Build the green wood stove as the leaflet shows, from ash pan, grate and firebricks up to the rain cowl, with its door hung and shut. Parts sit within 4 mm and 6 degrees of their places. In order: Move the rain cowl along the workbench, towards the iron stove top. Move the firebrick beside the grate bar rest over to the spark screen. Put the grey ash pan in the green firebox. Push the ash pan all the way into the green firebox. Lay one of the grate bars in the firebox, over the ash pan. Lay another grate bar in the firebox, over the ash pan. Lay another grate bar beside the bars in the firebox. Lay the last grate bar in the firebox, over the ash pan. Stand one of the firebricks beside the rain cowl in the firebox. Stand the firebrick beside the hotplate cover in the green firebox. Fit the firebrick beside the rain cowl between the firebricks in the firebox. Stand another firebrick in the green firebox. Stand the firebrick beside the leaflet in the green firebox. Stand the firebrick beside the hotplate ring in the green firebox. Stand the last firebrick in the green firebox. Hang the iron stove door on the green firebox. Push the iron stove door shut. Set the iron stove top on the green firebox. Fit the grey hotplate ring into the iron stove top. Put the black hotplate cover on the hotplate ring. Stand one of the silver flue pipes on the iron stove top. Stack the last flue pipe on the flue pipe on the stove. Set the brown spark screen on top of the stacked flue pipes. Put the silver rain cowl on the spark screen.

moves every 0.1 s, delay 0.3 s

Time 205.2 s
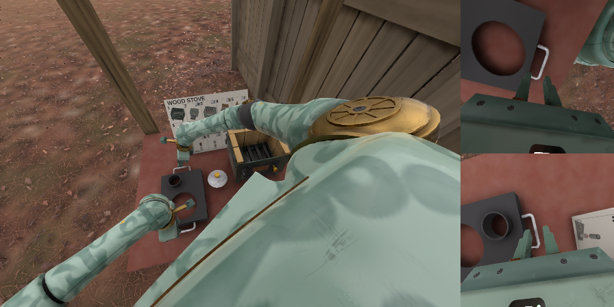C555 R440661351464593492477499597024e521574340 L455658276501600501529500404025e415584219 E451554

L499499499500499500500
hold
hold
hold
hold
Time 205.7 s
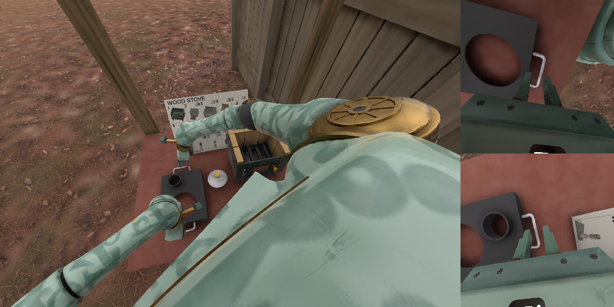C555 R440661352464593492477499597024e521574340 L458661276500600500523500403025e418586221 E451554

hold
R499500500 L500500499
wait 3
R500507497 L500508497
R499515494500500501500 L501516494
R499519495 L501520494
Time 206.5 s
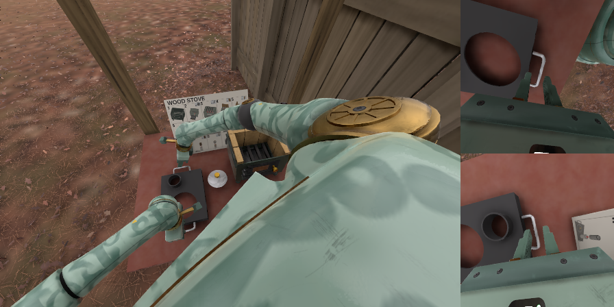C555 R439661352464593492477499597024e521575340 L458661276500600500524500403025e418586220 E451554

R500518497 L501520497
R500517499500500500500 L500518499500500500500
R500515499 L500515499
R500508500 L500508500
hold
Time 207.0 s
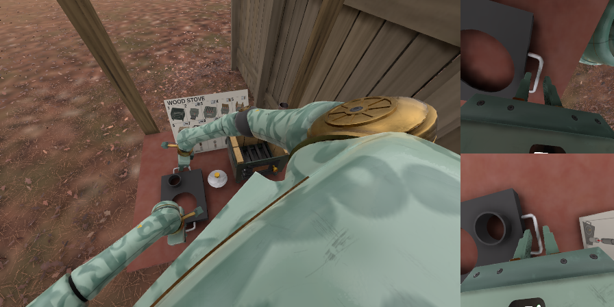C555 R439668350463593492477499597024e518579336 L458669274500600500524500403025e420589219 E451554

L501500500
R500500499500500500476 L500500500500500500475
hold
hold
hold
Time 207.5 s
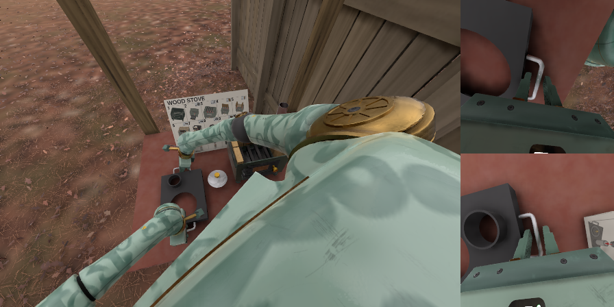C555 R439672350463593492477499597024e516581333 L458673274500600500524500403025e422591219 E451554

hold
hold
R504491503500505500500 L495491501500503500500
R509482508500509500500e517485519 L489482503500507500500
R512472512500512501500 L485472507500510500500
R515467512500514500500 L482466508500511500500
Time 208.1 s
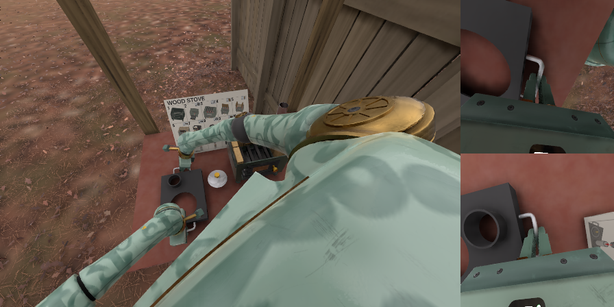C555 R439672350463593492476499597008e516581333 L458673274500600500523500403008e422591219 E451554

R516462512499515500500 L481464509500512500500
R516463511499515501500 L480465510501513500500
R516464510500515501500 L480466511501513500500
R516464510500515501500 L480466512500512500500
R515464508499514501500 L480466513500512501500
